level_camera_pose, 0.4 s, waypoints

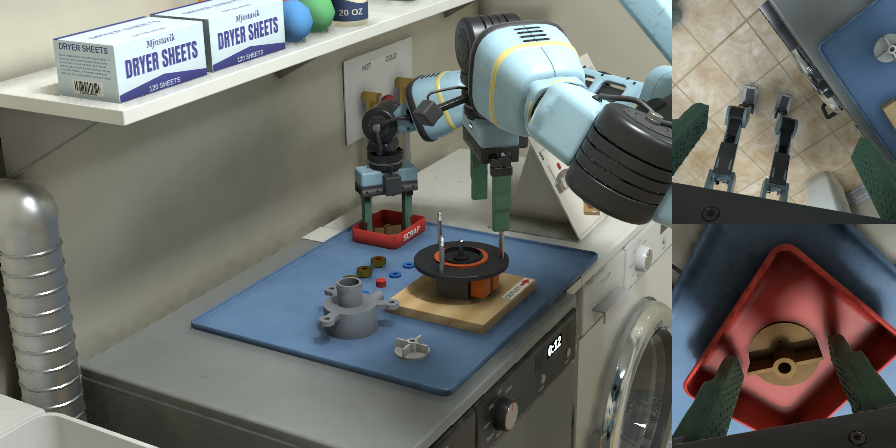R 64 766 2014, 0 100 0, 96 0 28, 66. L 174 488 1344, 0 100 0, -10 0 100, 110. Base. Camera 794, -2 35 94, 100 5 0
R516691753500600500596500528066 L543622586500600500490500600110 B500500500

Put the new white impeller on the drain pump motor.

R516674749500600500597500523066
